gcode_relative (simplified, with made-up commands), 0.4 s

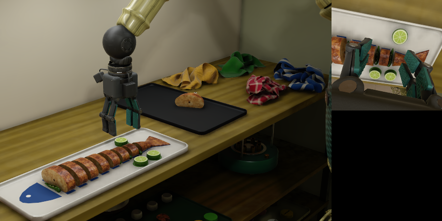R 733 7 84, 0 1 -100, -62 -78 -1, 68. Base. Camera 353 1330 656, 18 -92 -36, -98 -19 0

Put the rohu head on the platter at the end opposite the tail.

G91 G1 X-26.2 Y-91.6 Z1.0 A0.0 B-0.4 C-6.6 S109.6
